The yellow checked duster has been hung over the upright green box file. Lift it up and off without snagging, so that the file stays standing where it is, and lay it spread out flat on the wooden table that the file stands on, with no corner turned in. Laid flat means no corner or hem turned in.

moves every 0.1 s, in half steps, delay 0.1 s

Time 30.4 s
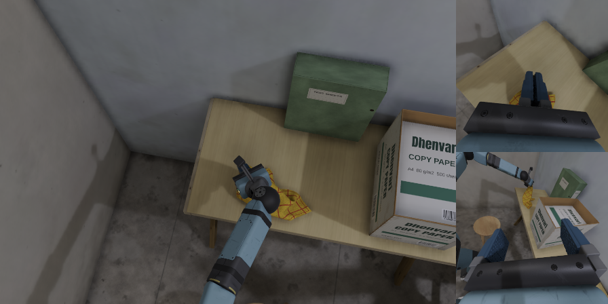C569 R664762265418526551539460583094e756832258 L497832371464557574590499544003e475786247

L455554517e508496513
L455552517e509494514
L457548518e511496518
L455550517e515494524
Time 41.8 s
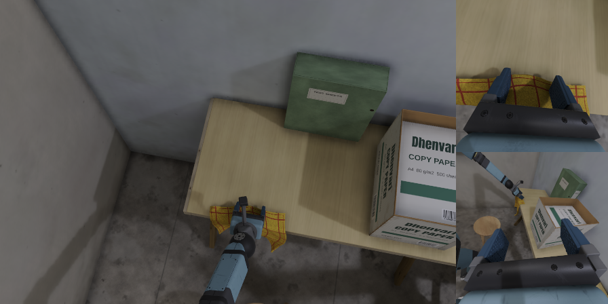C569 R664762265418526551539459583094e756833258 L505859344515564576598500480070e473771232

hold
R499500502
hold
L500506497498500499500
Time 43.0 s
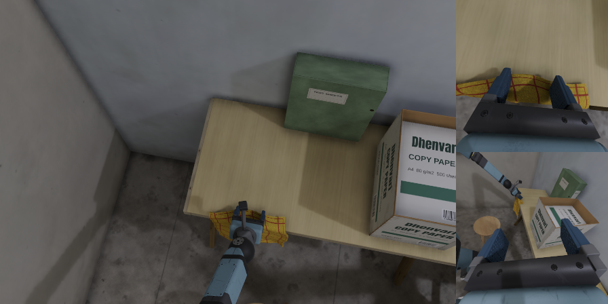C569 R664762265418526551539459583094e756832258 L505859341516564575598500479070e472771229

hold
hold
hold
hold
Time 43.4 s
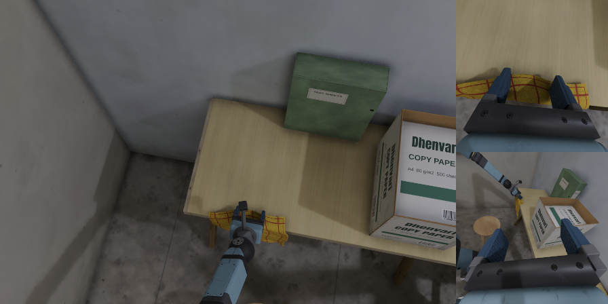C569 R664762265418526551539459583094e756832258 L505859341516564575598500479070e472771229

hold
hold
hold
hold
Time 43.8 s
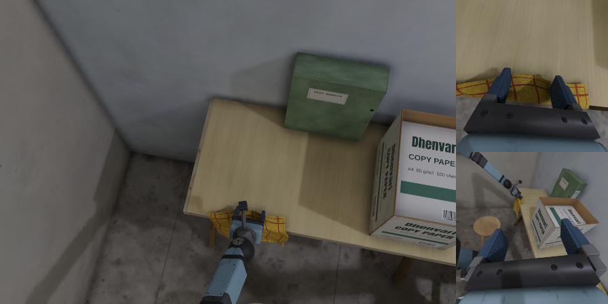C569 R664762265418526551539459583094e756832258 L505859341516564575598500479070e472771229

hold
hold
hold
hold
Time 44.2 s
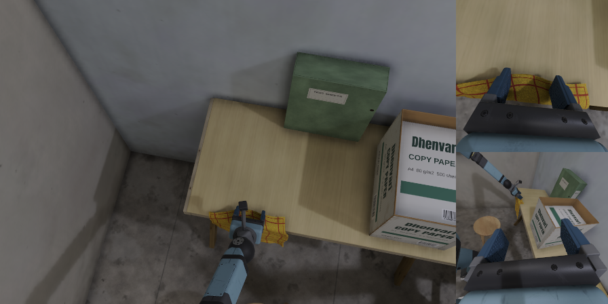C569 R664762265418526551539459583094e756832258 L505859341516564575598500479070e472771229

hold
hold
hold
hold
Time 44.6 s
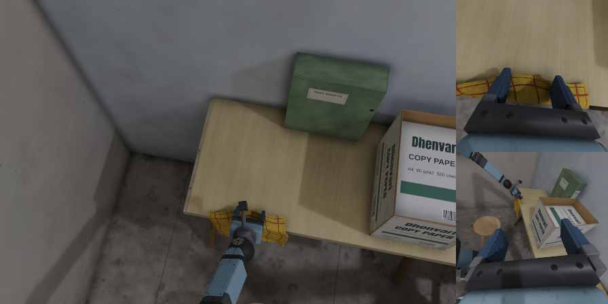C569 R664762265418526551539459583094e756832258 L505859341516564575598500479070e472771229

hold
hold
hold
hold
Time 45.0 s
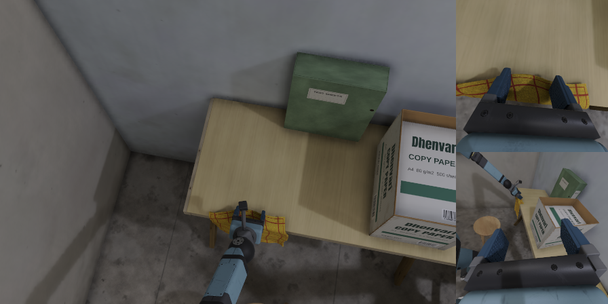C569 R664762265418526551539459583094e756832258 L505859341516564575598500479070e472771229

hold
hold
hold
hold
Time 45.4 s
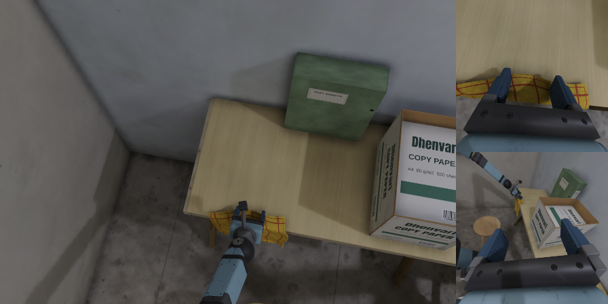C569 R664762265418526551539459583094e756832258 L505859341516564575598500479070e472771229

hold
hold
hold
hold
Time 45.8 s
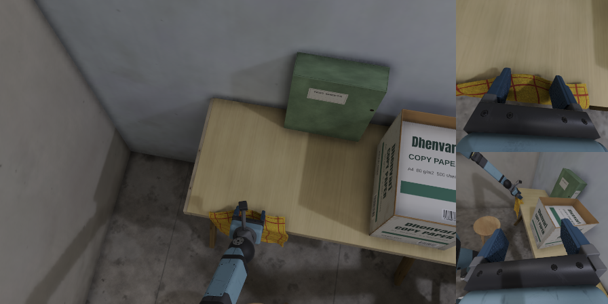C569 R664762265418526551539459583094e756832258 L505859341516564575598500479070e472771229

hold
hold
hold
hold
